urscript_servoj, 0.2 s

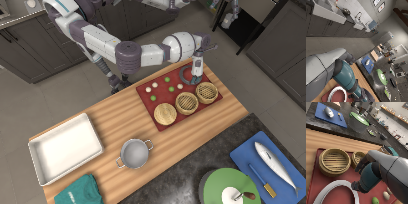R joints 120 5 -106 76 74 -100 131, 798 85 110, -3 3 -100, 47 -88 -4, 37, tips 21 29 154, 30 87 155, 6 87 154. L joints 66 43 3 110 69 -82 87, 752 322 430, 31 -90 -32, -87 -40 29, 119, tips 21 14 152, 30 -130 154, 6 -130 154. Torso joints 470. Base. Camera 897 -517 996, -23 31 -92, 81 59 0
servoj([2.0950, 0.0894, -1.8501, 1.3238, 1.2926, -1.7449, 2.2919]) # right
rq_move(175) # right
set_thumb([0.021, 0.029, 0.154]) # right
set_index([0.030, 0.087, 0.155]) # right
set_middle([0.006, 0.087, 0.154]) # right
servoj([1.1476, 0.7585, 0.0455, 1.9161, 1.2125, -1.4321, 1.5182]) # left
rq_move(0) # left
set_thumb([0.021, 0.014, 0.152]) # left
set_index([0.030, -0.130, 0.154]) # left
set_middle([0.006, -0.130, 0.154]) # left
set_torso([0.470])
set_base([0.000, 0.000, 0.0000])

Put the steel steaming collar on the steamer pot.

servoj([2.0740, 0.0668, -1.8581, 1.3007, 1.2766, -1.7276, 2.3042]) # right
set_index([0.030, 0.086, 0.155]) # right
servoj([1.1474, 0.7581, 0.0458, 1.9173, 1.2126, -1.4320, 1.5191]) # left
set_thumb([0.021, 0.013, 0.152]) # left
